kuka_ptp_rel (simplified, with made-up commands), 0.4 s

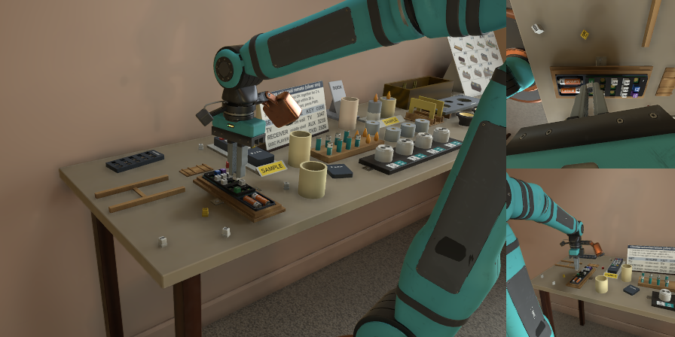R joints -29 -15 127 1 68 87, 421 202 78, 0 1 -100, 85 53 0, 10. Camera -440 479 470, 86 -31 -39, -33 -94 3

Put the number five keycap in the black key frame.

PTP_REL {A1 0.96, A2 4.40, A3 -1.20, A4 -0.32, A5 -3.33, A6 3.41}
GRIP(8.1)
